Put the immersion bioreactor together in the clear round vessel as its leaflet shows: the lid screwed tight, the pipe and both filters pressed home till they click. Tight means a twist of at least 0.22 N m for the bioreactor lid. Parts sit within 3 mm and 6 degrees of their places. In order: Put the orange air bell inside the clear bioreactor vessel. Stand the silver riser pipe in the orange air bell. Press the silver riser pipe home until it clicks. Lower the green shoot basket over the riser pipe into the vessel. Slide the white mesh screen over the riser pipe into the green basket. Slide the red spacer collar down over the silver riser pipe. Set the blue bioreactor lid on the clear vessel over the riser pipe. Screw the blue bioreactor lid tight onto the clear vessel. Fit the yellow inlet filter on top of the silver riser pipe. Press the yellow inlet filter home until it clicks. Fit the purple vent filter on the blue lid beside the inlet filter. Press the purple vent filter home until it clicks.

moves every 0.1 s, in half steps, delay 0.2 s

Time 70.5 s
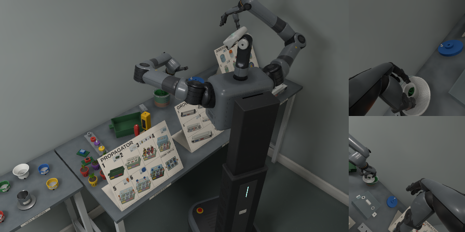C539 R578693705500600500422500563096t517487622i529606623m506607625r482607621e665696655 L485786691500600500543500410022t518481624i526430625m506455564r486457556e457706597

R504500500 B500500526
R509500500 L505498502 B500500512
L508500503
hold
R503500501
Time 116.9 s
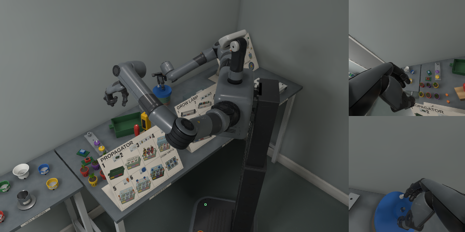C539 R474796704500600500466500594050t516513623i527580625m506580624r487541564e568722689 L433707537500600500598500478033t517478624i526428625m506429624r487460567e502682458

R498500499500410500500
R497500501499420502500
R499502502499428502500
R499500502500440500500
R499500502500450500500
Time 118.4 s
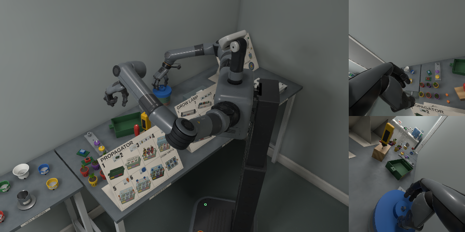C539 R473799704500600500419500441049t517514623i527580625m506579624r487540567e568720689 L433707537500600500598500478033t517478624i526428625m506429624r487460567e502682458

hold
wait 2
Ri500499500
Rt500501500i500495500m500495500
hold
hold
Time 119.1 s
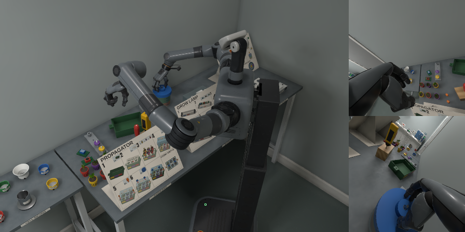C539 R473802704500600500421500439051t517512623i526579625m506579624r487540567e566723688 L433707537500600500598500478033t517478624i526428625m506429624r487460567e502682458

Rt500501500i500495500m500496500
Ri500495500m500496500
Ri499495500m500496500
Ri499494499m500496500
Ri499494499m500496500
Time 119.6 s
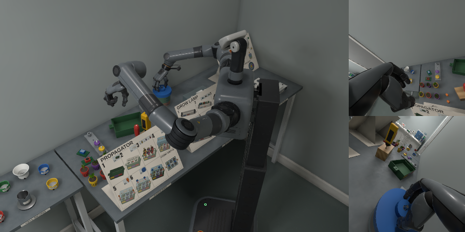C539 R473802703500600500421500439045t517511623i526574625m506572624r487540567e566723688 L433707537500600500598500478033t517478624i526428625m506429624r487460567e502682458

Ri499494500m500496500
R502502501m500496500
Ri500502500m500496500
Rm500496500
Rm500498500
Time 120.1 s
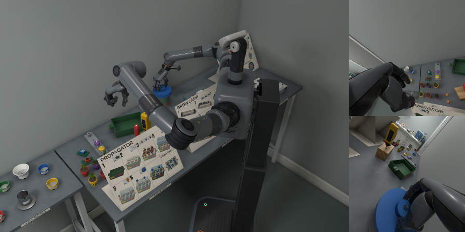C539 R473802703500600500421500439039t517511623i525568625m506566624r487540567e566723688 L433707537500600500598500478033t517478624i526428625m506429624r487460567e502682458

Rt501516499i499491499m500495498r500500498
Rt502529495i499484496m500489495r500500497
Rt503538490i498480494m500485493
R502508501m500485493r500500497
R500518500t503537490i498480494m500483493r500500497
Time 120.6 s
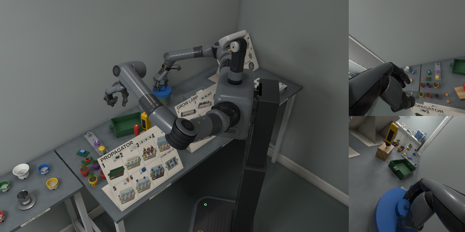C539 R473802704500600500421500439036t517514624i525567625m506565624r487540565e566723688 L433707537500600500598500478033t517478624i526428625m506429624r487460567e502682458

R498522499500518500500
R499522502500544500500r500500497
R499522502498556499500
R501522503499554497500e519458503 L494502506
R501522503499552497500t505538489m500484493r500501497
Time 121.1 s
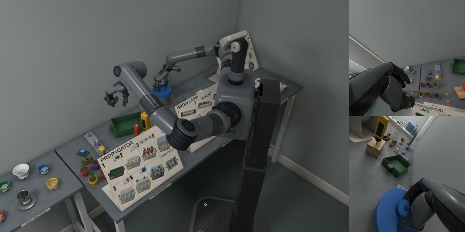C539 R473802704499600501410500457035t515514623i525566624m506564624r487540561e569721689 L434707537500600500598500478033t517478624i526428625m506429624r487460567e502682458

R501522503500552500500
R502522501500548500500
R500522500498544499500
R501520498498544499500r500501499
R501520498498546499500
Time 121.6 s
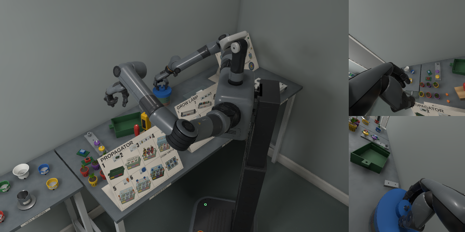C539 R473802704500600501400500503035t513514623i525565624m506564624r487541557e573712689 L434707536500600500598500478033t517478624i526428625m506429624r487460567e502683458

R502520497498560499500
R502520497498578499500
R501520496500588500500e489550498
R501520496500592500500e476556496
R499520494497594501500e464564493
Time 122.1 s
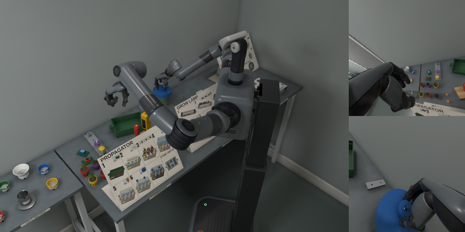C539 R473803704500600500418500557034t511514623i525565624m506564624r487542557e576716689 L434707537500600500598500478033t517478624i526428625m506429624r487460567e502683458

R500520493497596501500e450570489
R500520493498596499500
R499520494498594499500
R497520493498586499500
R498520496497574498500
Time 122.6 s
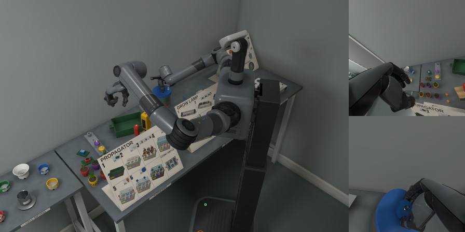C539 R474803704499600501493499600034t511514623i525566625m506565624r487542557e566731687 L434707537500600500598500478033t517478624i526428625m506429624r487460567e502682458

R496520495497550498500
R496520495498522499500
hold
hold
R497512498t506527495i499487496m500488495
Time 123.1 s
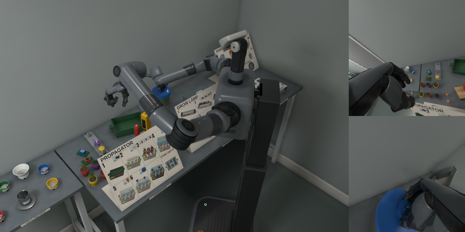C539 R474803704500600501539499592034t511515623i525566625m506565624r487542557e554741682 L434707537500600500598500478033t517478624i526428625m506429624r487460567e502682458

R497504498t501508499i500496499m500496499e501492503
R497498498t499499500i500501500m500501500
R497494498t499499500i500501500m500501500
R498486499t500499500i500502500m500502500 L500500500
R500476500500498500500t500498500i500502500m500502500
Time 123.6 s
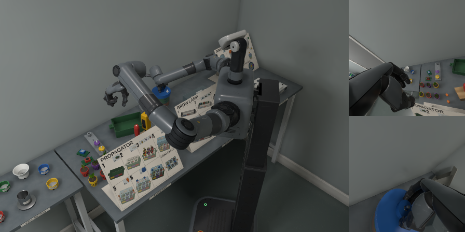C539 R474803704500600500538500592038t511512623i525567625m506566625r487542557e554740682 L433707537500600500598500478033t517478624i526428625m506429624r487460567e502682458

R500474500500486500500t501496500i501508500m500508500r500499502
R500478500500466500500t503496500i501511500m500513500r500499505
R502486501500436500500t504500501m500511500r500500506
R500492500500408500500t504504501r500499506 L501500503
R501496498500396500500m500501500r500499505e578426523
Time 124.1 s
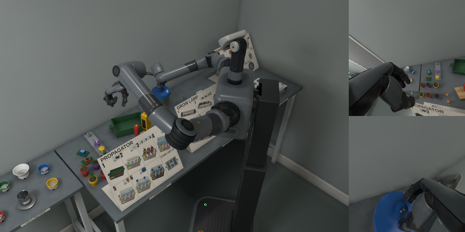C539 R473797703500600500520500598052t513509623i526577625m506576625r487541560e557737684 L433707537500600500598500478033t517478624i526428625m506429624r487460567e502682458

R499498497499394502500t502504500r500499504
R498500496499394502500 L501500498
R496500495500396500500
R496500495500406500500 L499500497
R498500496499420502500e506456499 Le500500500
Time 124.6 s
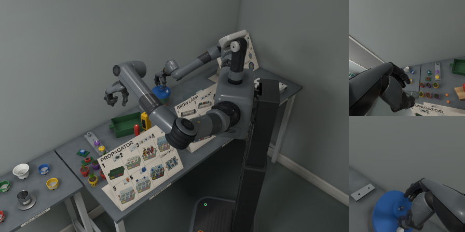C539 R474797703501600500430501572050t517514624i527580625m506579625r487540566e575719689 L433707537500600500598500478033t517478624i526428625m506429624r487460567e502682458

R498500499499430502500
R499498502500438500500
R499500502500446500500
R498500499500448500500
R499500497500446500500
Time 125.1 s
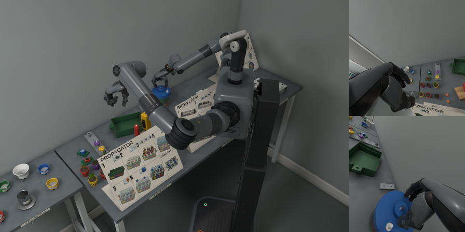C539 R473797702500600500400500510049t517514624i527580625m506579625r487540566e576709689 L433707537500600500598500478033t517478624i526428625m506429624r487460567e502682458

R499500497501440498500e483538503
R498502496498434499500
R501506496498432499500
R499512497500442500500
R501524498500456500500
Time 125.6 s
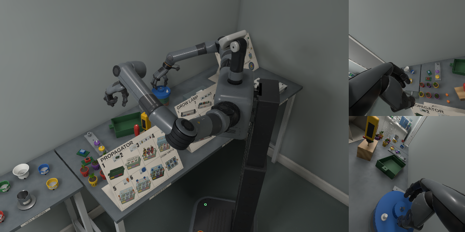C539 R472797702500600500410500456049t517514624i527580625m506579625r487540566e571715689 L433707537500600500598500478033t517478624i526428625m506429624r487460567e502682458

R501526498500476500500
R501524498500492500500
R501514498
R500506500
hold
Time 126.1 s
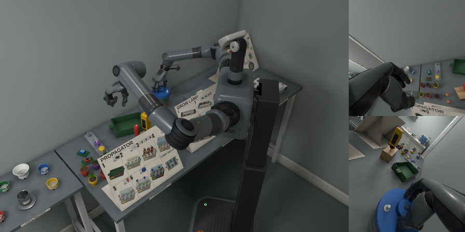C539 R472802701500600500426500433050t517513624i527580625m506579625r487540566e564725688 L433707537500600500598500478033t517478624i526428625m506429624r487460567e502682458

Rt500501500
Rt501500500i500498500m500497500
Ri500495500m500495500
Rt500500499
Rt499500500i500495500m500494500
Ri499494500m500495500
